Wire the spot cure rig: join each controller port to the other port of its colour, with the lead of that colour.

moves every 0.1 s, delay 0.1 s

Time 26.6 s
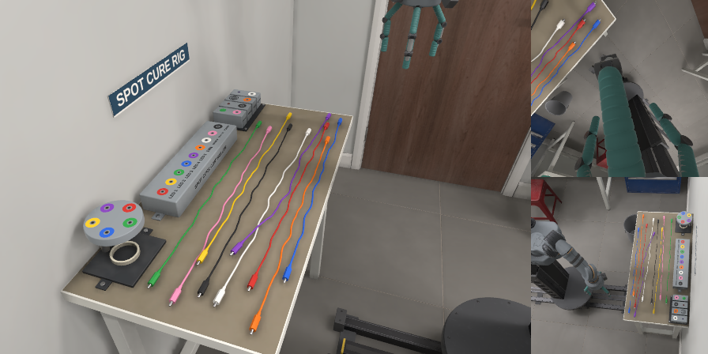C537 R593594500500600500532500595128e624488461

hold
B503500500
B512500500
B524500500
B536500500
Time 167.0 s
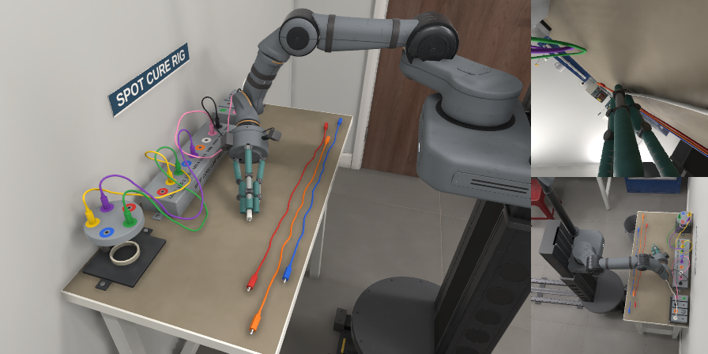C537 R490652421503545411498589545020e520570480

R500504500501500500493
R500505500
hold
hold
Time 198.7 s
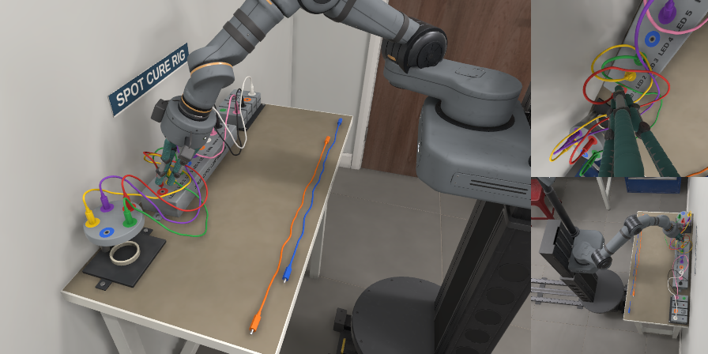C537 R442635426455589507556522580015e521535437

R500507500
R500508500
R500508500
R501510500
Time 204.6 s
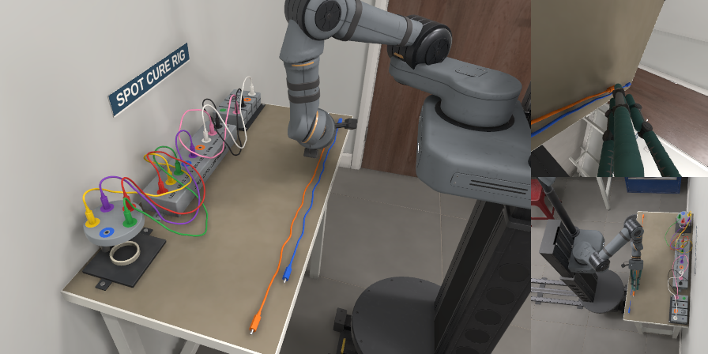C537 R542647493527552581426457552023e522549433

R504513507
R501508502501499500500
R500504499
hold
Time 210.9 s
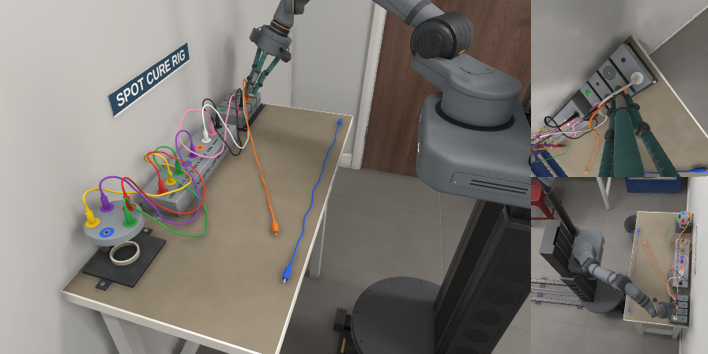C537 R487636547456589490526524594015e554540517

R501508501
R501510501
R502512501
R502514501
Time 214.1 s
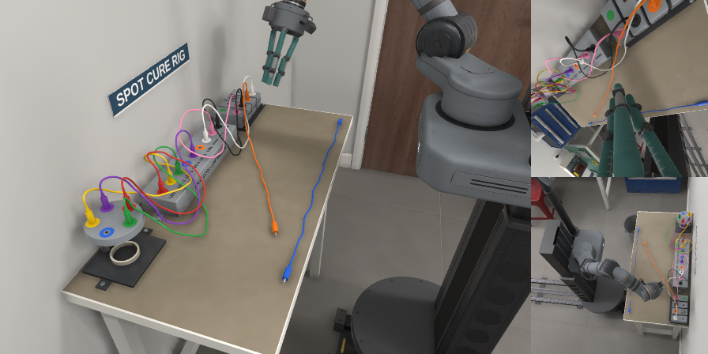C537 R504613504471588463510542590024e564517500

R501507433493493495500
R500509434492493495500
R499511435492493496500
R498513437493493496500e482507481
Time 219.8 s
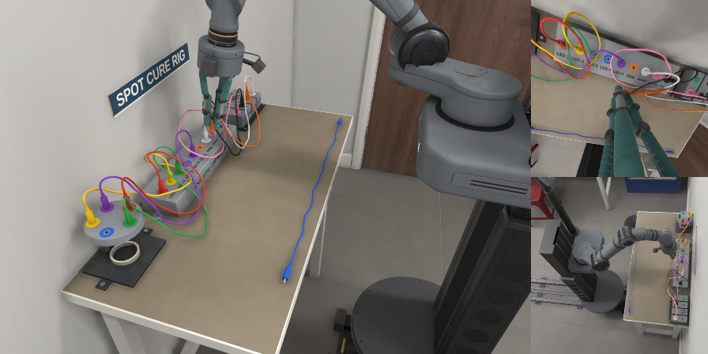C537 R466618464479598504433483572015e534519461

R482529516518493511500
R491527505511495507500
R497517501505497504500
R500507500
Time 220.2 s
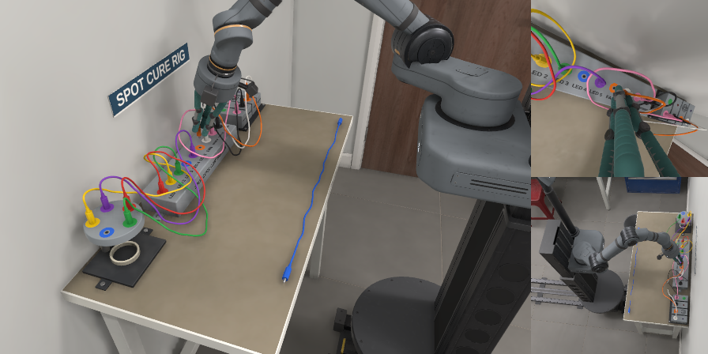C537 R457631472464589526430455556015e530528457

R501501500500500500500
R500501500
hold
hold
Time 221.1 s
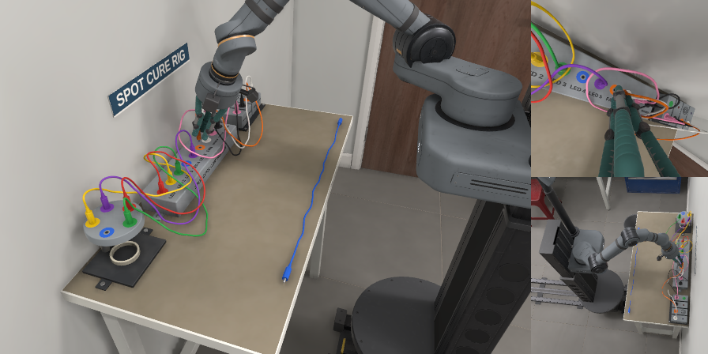C537 R457631472463589526430455555015e530528457

R499509500
R500507500
R501507500
R500508500
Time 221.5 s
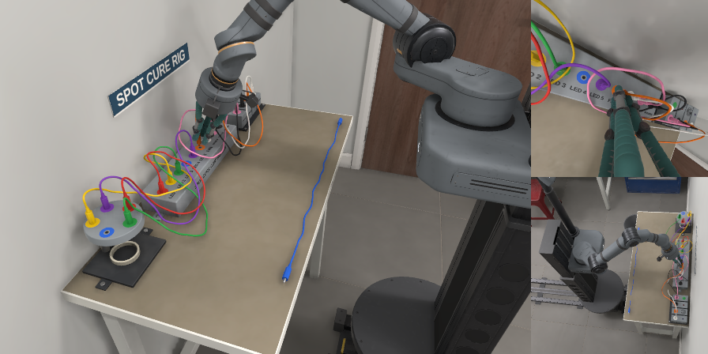C537 R457635472463589526430455555015e529530457

R500508500
R500510499
R501512499
R501513499
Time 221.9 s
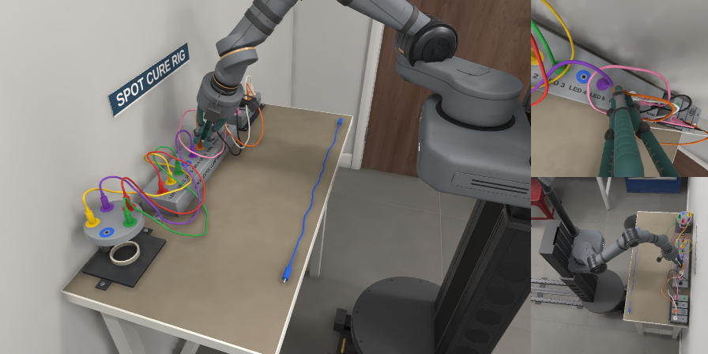C537 R457638472462589527431454555015e528532457

R502511499
R502513499
hold
R502512499499500497500
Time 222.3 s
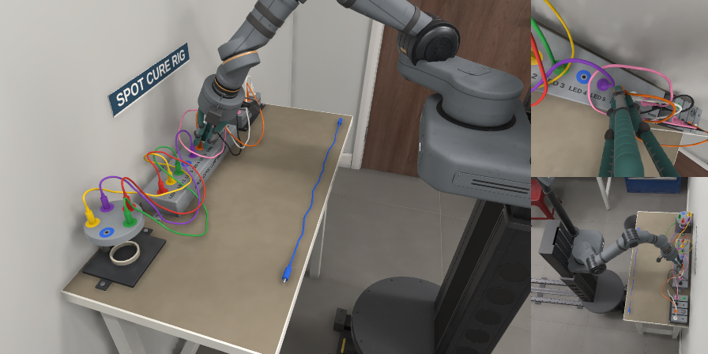C537 R457638472461588527431452555015e528533457

R501508500
R500503500499500497508
R500500500
R500498501
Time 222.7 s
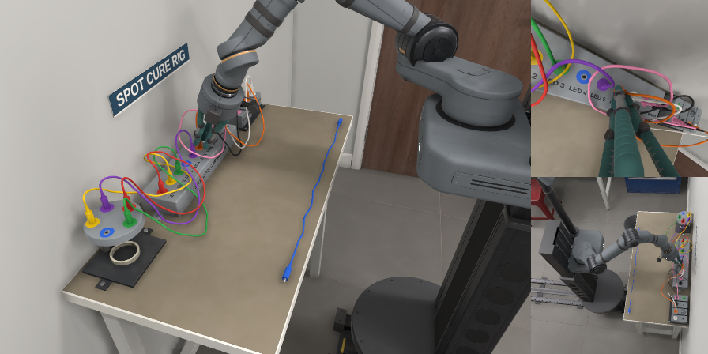C537 R457638472462589527430454555015e528533457

hold
hold
hold
hold
R500498501500500500510
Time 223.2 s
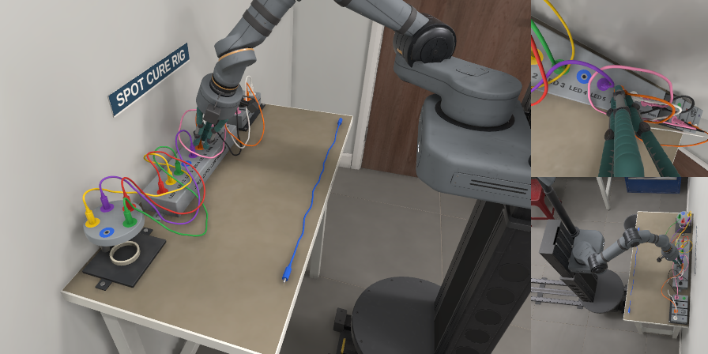C537 R457638472463589526430455555016e527532457

R500498501500500500508
hold
R500500500
R503495497499501500500
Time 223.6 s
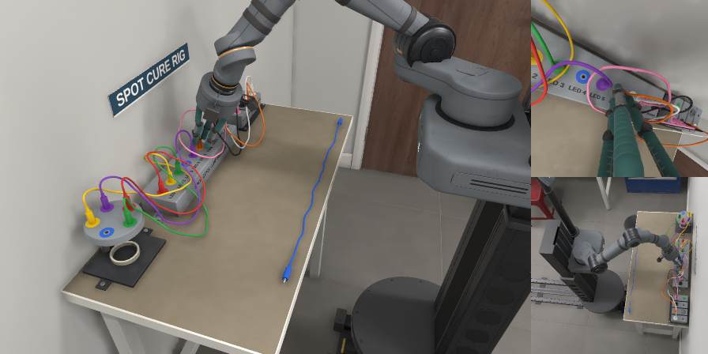C537 R457638472463589526430455555024e527532457

R508484493498502500500
R514472489494506498500
R520466484487511495500
R526464477482514494500
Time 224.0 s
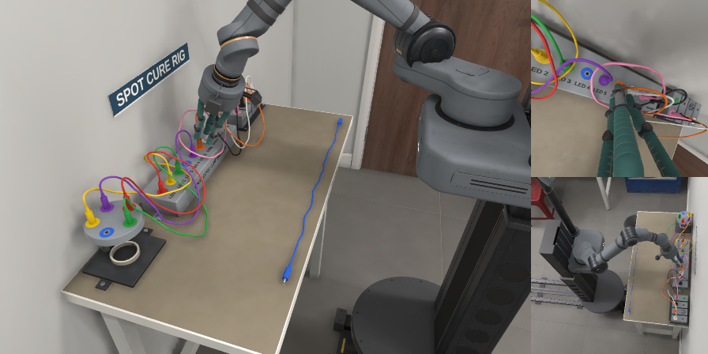C537 R460631470465591524432458560024e531526457

R533464468480515493500
R539468460480516493500
R542476454481516493500
R543485449481515492500
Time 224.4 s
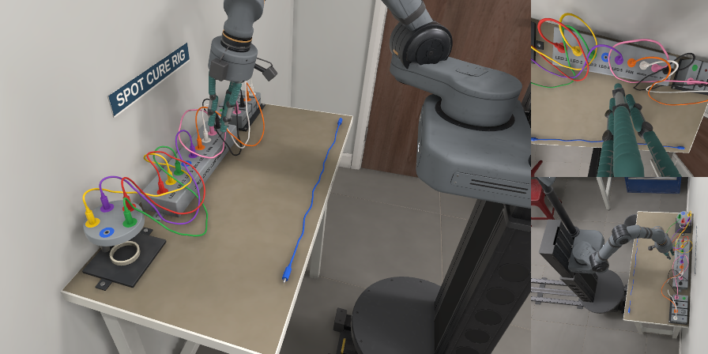C537 R474615457476597504446483583024e542514458

R543494447480515492500
R541502445480516493500
R539509444480516493500
R537516443479515493500
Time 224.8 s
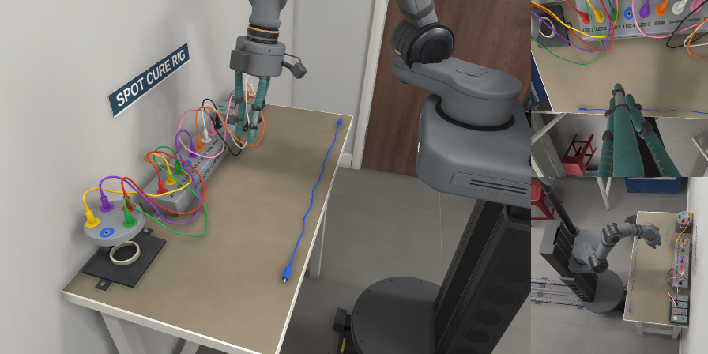C537 R492612434483597481467512594024e553508457

R534521444479515493500
R529526448480515493500e499519494
R524530452481515493500
R520532458481515493500
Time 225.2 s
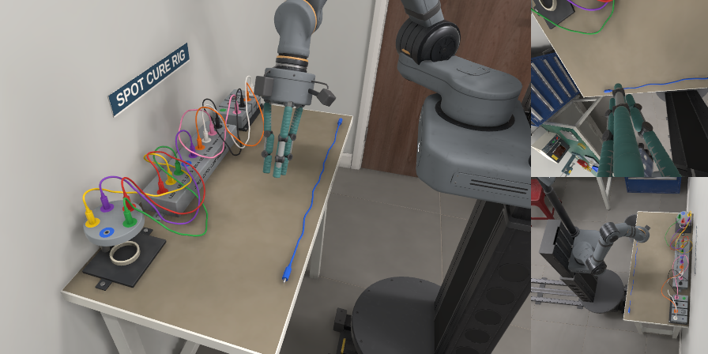C537 R506621410485589458491541591024e555511454

R514534464480516493500
R508533472482515495500
R503530481486511497500
R500522489490507498500
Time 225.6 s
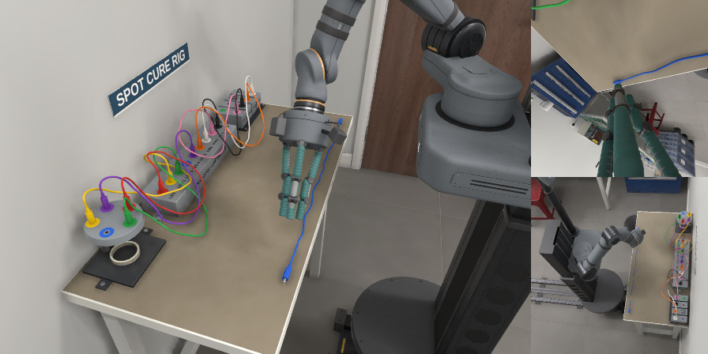C537 R513635394481577439516564576024e555527450

R499512496
R499505499
hold
hold
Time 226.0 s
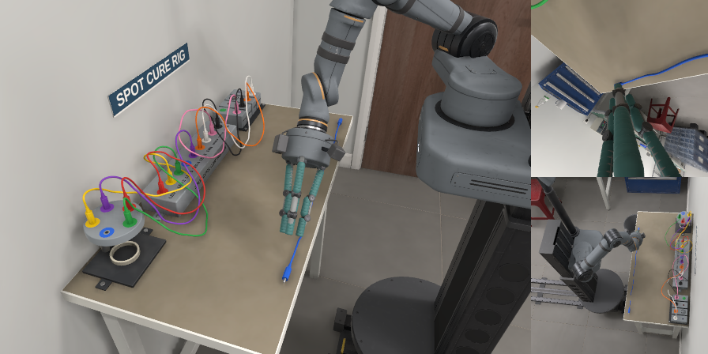C537 R513641391479572434521570569024e554535449

hold
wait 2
R500505491493501502500
R499509481485501504500
R497513477482501506500
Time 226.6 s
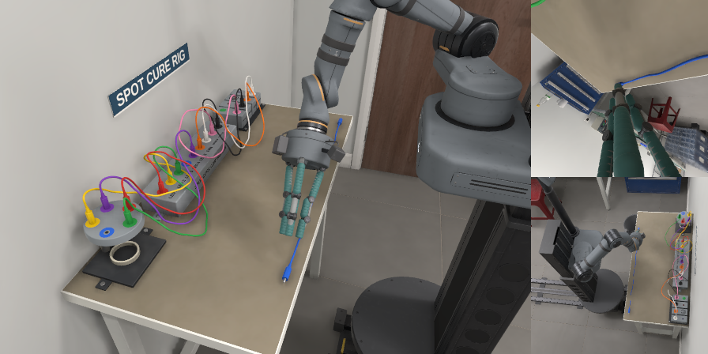C537 R513642389478569431521572566024e554538449

R496516476483501506500
R497518479487501505500e491541492
R498518484491501503496
R498514492
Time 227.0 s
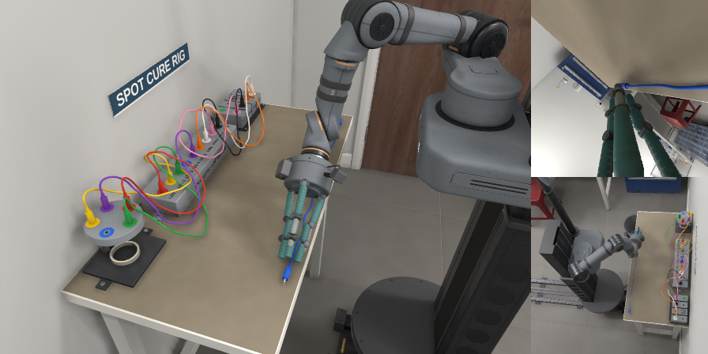C537 R512649380473549418515587547024e551557447

R499509498
R500504500
R500504500500500500493
hold
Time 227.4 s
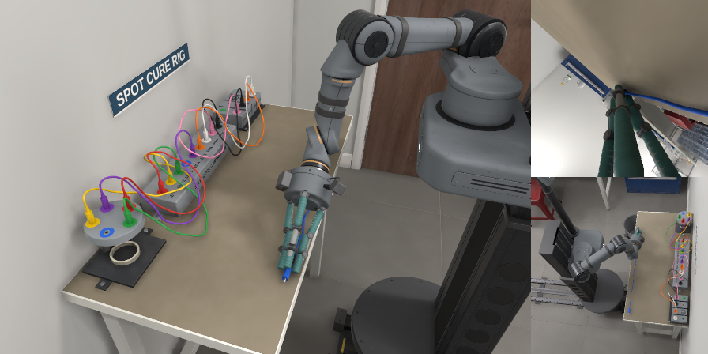C537 R511652377471545416515589543020e549563446

R499504500
hold
hold
R499504500501500500507
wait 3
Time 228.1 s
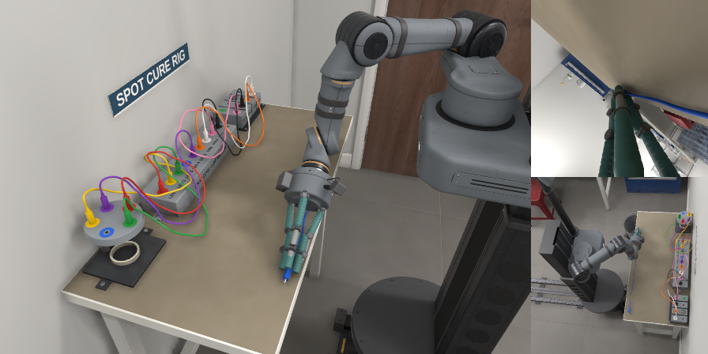C537 R511653377472544415515590542016e549563446

hold
R498493499509493505490
R496481498517486510500
R491470497520483512500
R487466498520483512500
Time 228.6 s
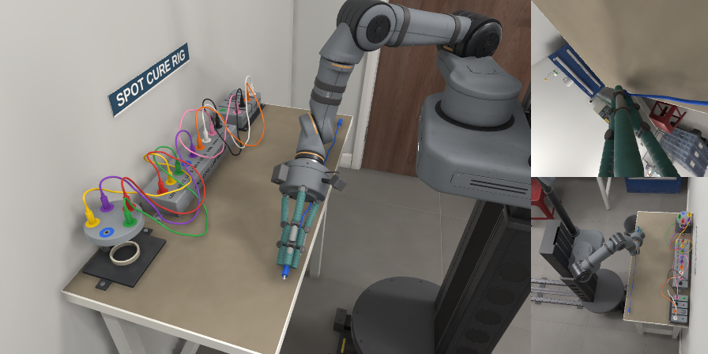C537 R510647377478555420499582557016e549555445

R478463498519483512500
R470462498519483512500
R463462498520483512500
R458462498520483512500
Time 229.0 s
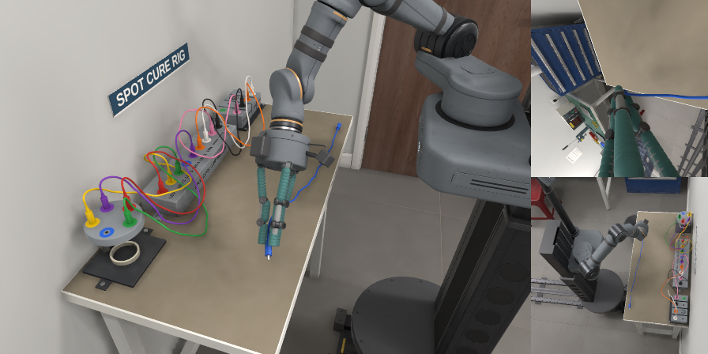C537 R500631376486573434469560573015e546535443

R454465497519483512500
R452468497519483513500
R451471498520483513500
R449474499520484513500
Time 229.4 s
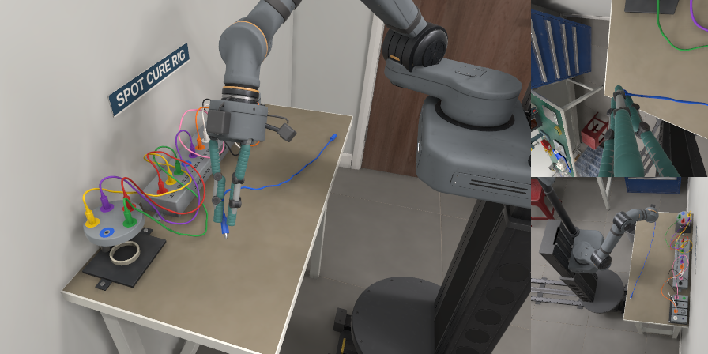C537 R480616375487587453440531574015e535521435

R447477500520484513500
R446480501520484513500
R445483502520484514500
R444487502520483514500
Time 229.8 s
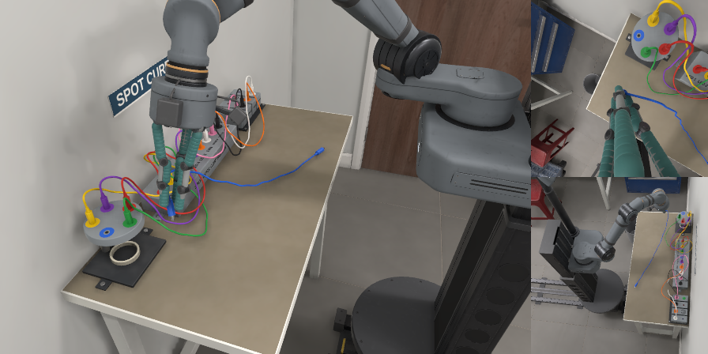C537 R457606376479595475420498560015e525523421

R446494502520483513500
R449501502520483513500
R458513503519484514500
R469522504518484513500
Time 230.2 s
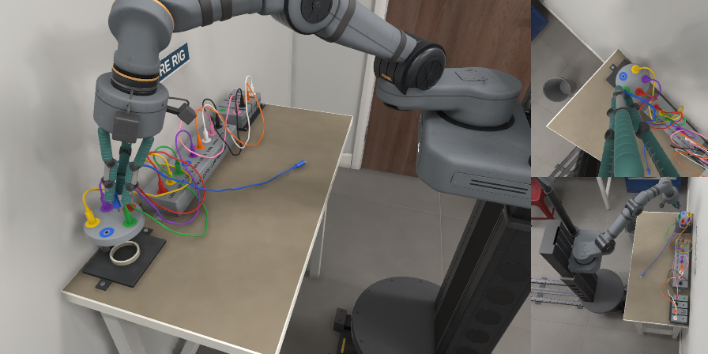C537 R435605377466594496411469533015e514535406

R482524503513488510500
R492522501508494506500
R498514501
R500506501
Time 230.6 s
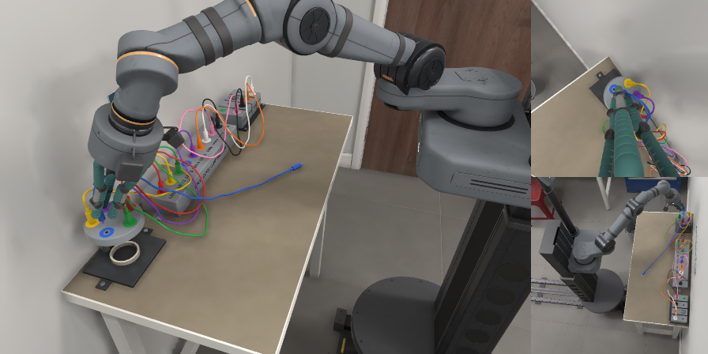C537 R428615377455589506412455514015e513541401

R500502501500499500500
hold
hold
hold
hold
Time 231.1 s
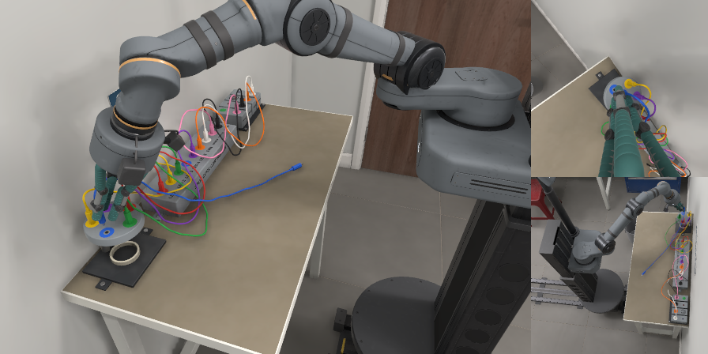C537 R428616378455589505412454513015e513541401

hold
hold
hold
hold
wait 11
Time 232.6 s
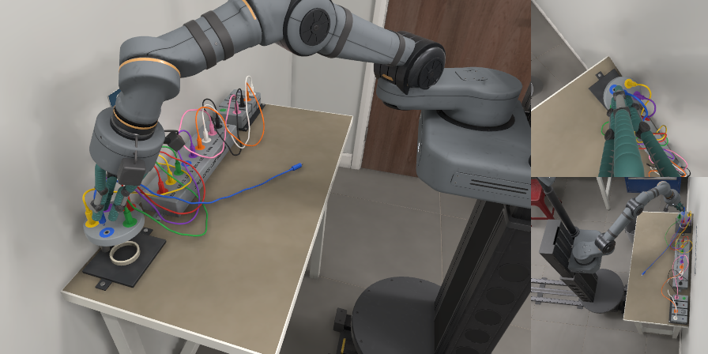C537 R428616378455589505412454513015e513541401

R500505500
R500509500499500500500
R500510500
R500507500
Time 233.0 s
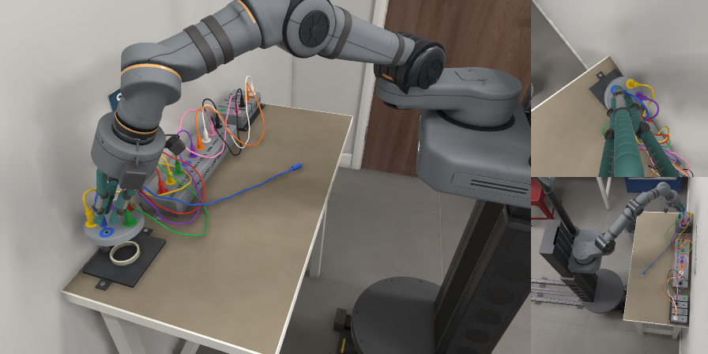C537 R428618378455589505412455513015e513542402

R501507499
R501508499
R500508500
R501510500500500499500
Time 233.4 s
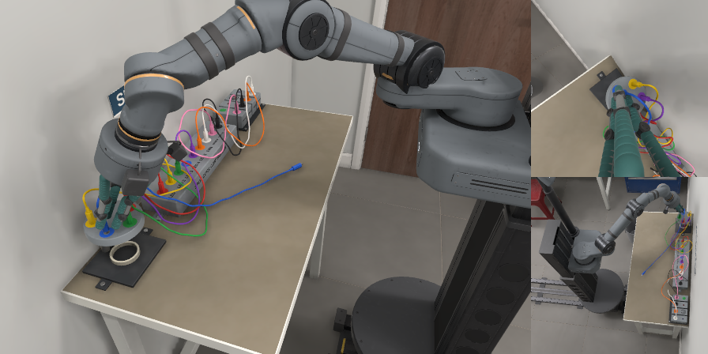C537 R428621378454589505412454513015e513543402

R501513500
R502515500
R502515500
R502513500
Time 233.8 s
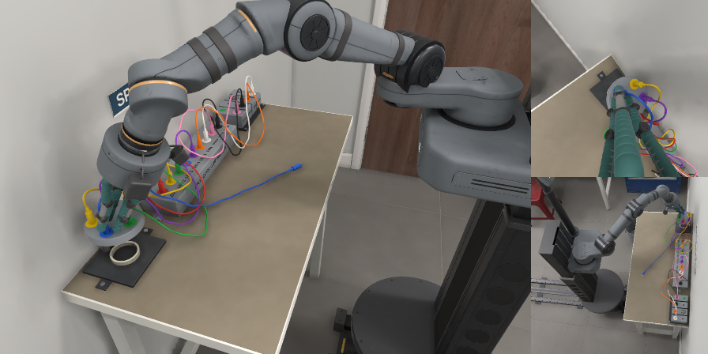C537 R429622378453588505413453513015e513544402

R502513500
hold
R501508500
R500504500500500497508
R500501500
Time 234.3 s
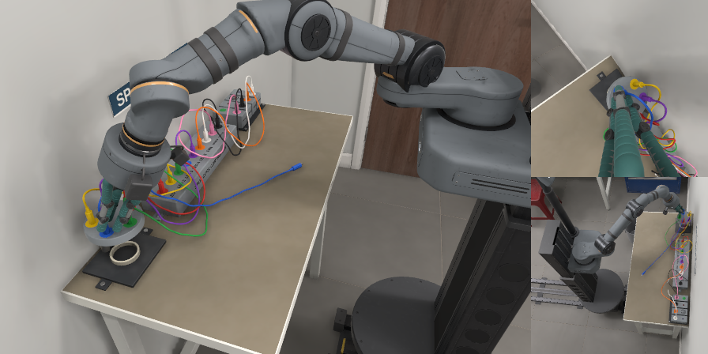C537 R429622378453588505413453513015e513544402

R500499500
hold
hold
hold
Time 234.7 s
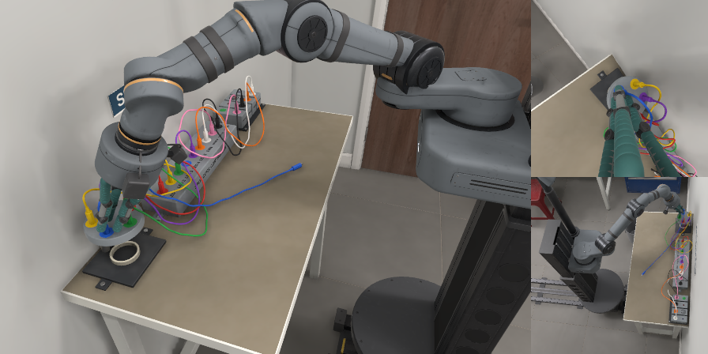C537 R429622378455589505412455513016e512544402

R500499500500500500510
R500499500500500500507
hold
hold
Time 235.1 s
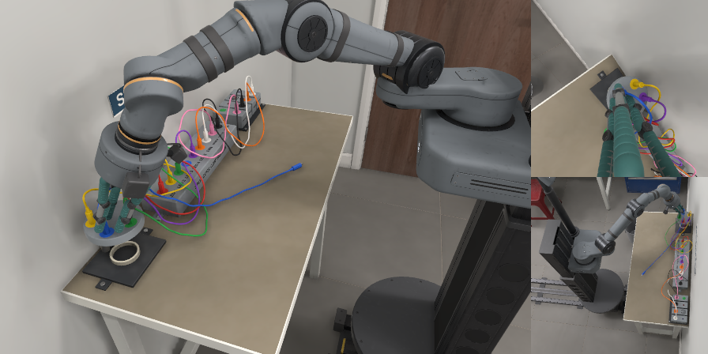C537 R429622378455589505412455513023e512544402

R500498500
R505489500
R512479501501502499500
R519472503503508497500
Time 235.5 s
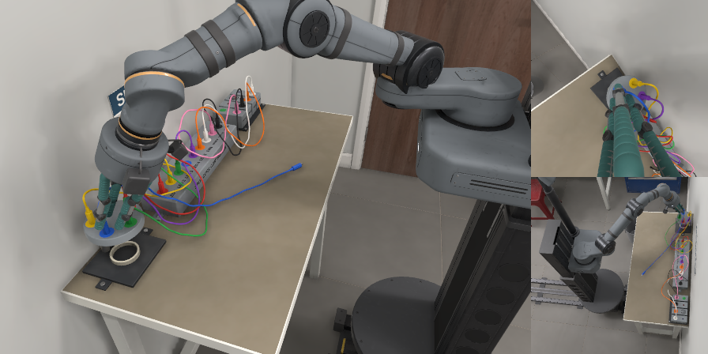C537 R430619378455589505412455513023e513542402

R524469504505514494500
R531468509506517493500
R537469518506518492500
R543474530506518492500
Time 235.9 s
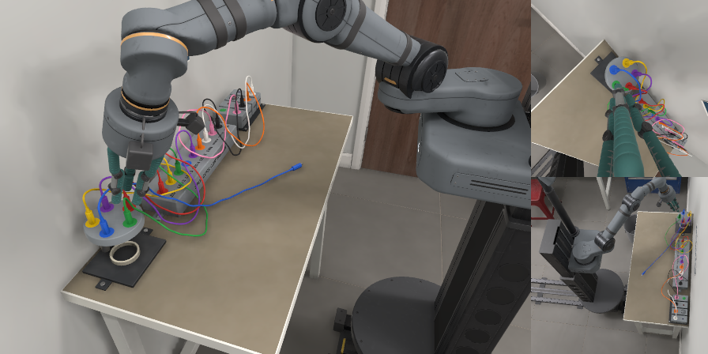C537 R442605380465592519413461528023e517535397

R546483538506518492500
R546494544507518492500
R545503547507518492500e509486520
R543510550507518492500
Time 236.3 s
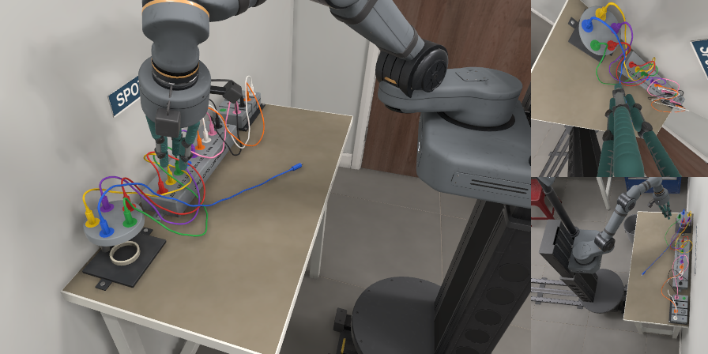C537 R461599397481592534419466547023e524524401

R541515551506519492500
R538519550506519492500
R537523550507518491500
R535527550506518491500
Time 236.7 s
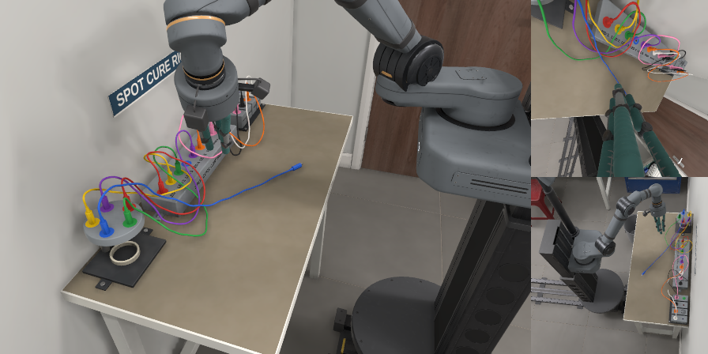C537 R478606419502590544431469565023e526521411

R534529549506518492500
R531530547506518492500
R529532544506517493500
R527534540506517493500
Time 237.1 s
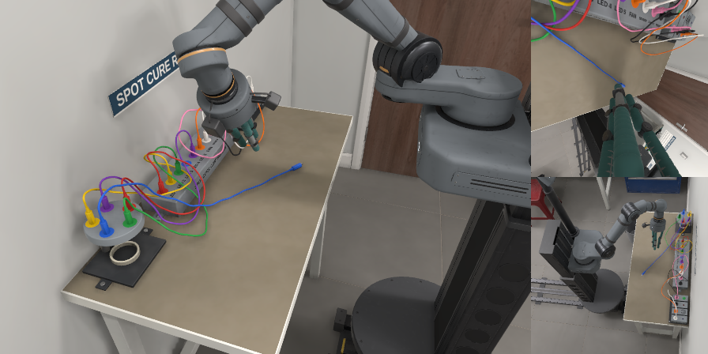C537 R492619440525584549447470579023e521524420

R524533536506517493500
R519532530505517493500
R516530524505517494500
R512527517504513495500
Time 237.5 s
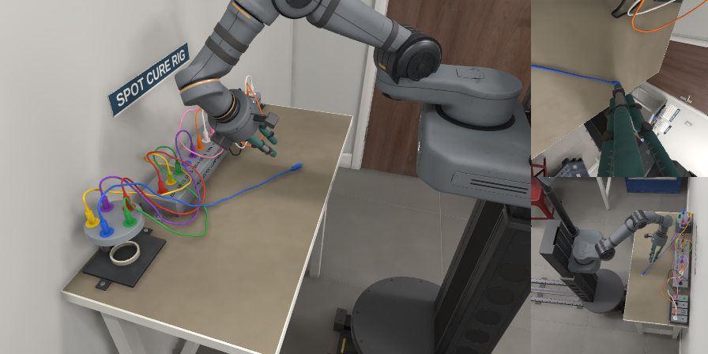C537 R503633455546576546465467588023e512535428

R508522510503508497500
R505513505
R502505502
R500501500
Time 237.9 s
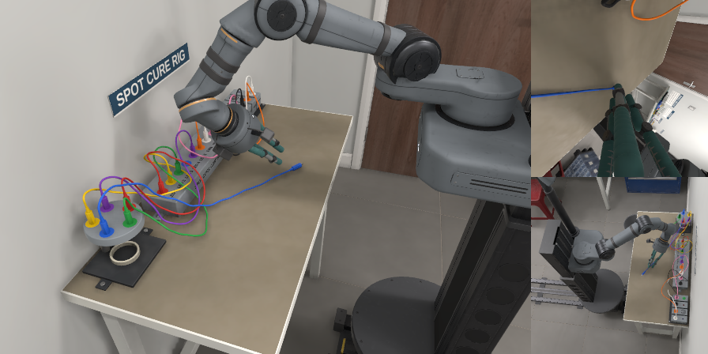C537 R506641459554572544474465590023e506545432

R499500500500500500500
hold
R500500500
hold
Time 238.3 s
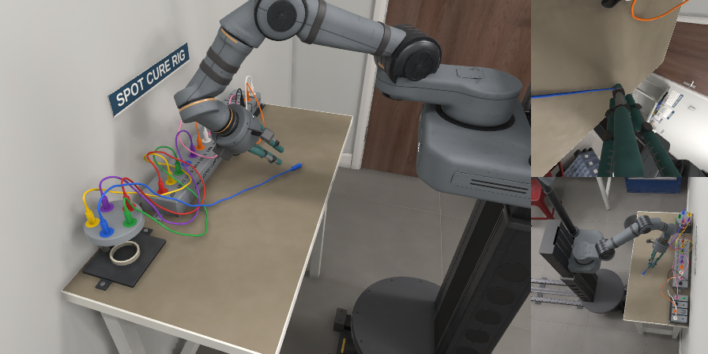C537 R506641459554572544474465590023e506545433

hold
hold
R508505503504500494500
R517509505509501488500
R522514506512501486500
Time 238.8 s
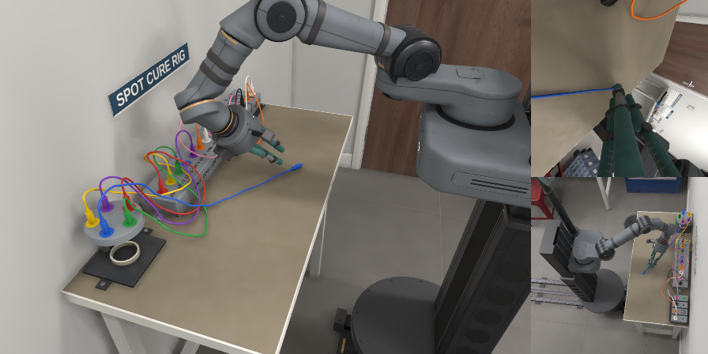C537 R507642459557569545473464589023e505548432

R523517508511501487500
R520518509508501490500
R514518507505500493497
R507514504503499497500
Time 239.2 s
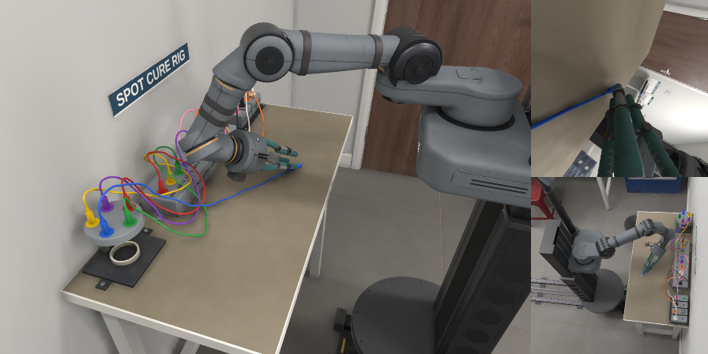C537 R517649463569549553467457584023e500565428

R502509500501500499492
R500506500
hold
hold
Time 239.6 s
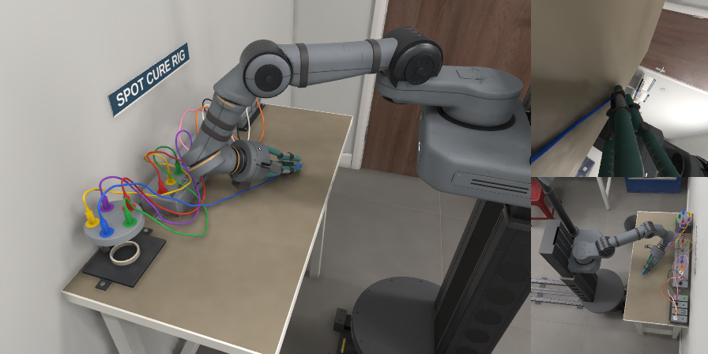C537 R518652464571544555465455582016e500571428

R500505500499500501496
hold
hold
R499494500495504511490
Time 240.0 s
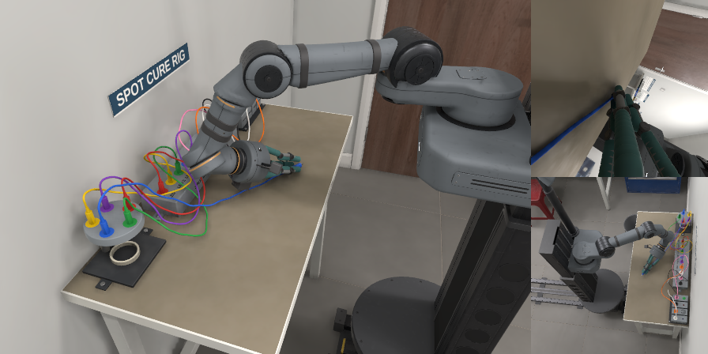C537 R518652464571544555465454582016e500571428

R498481500493508521500
R493467499492511525500
R486460497493511525500
R474458494494511524500
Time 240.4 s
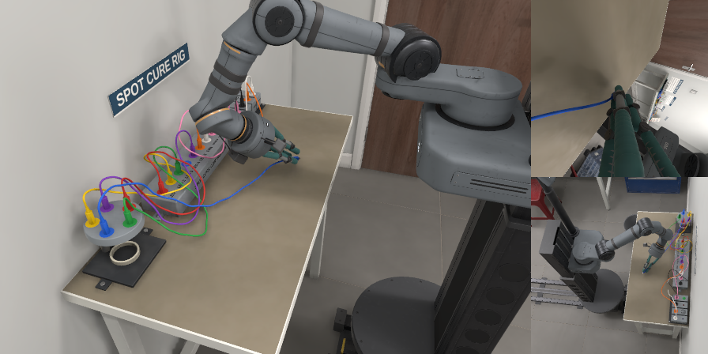C537 R516643463559569543488455589015e505548435

R465460493494510523500
R457465492493510523500
R453470492493510524500e526475517
R449475492494510524500
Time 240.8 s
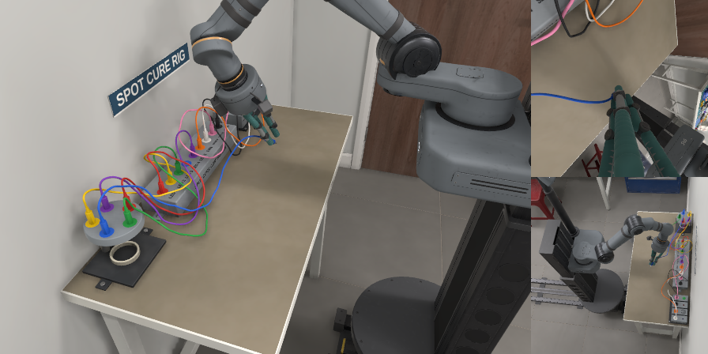C537 R500626460535590527517465592015e519525443

R447479492494510524500
R444485491493510524500
R443490492493509525500
R443498493494509525500
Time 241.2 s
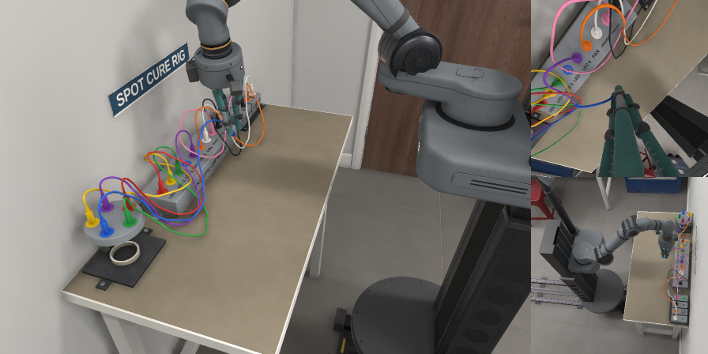C537 R476618456504599515541484590015e526519448

R445507494494510526500
R454519497494510526500
R467528500494509525500
R481530501495507519500
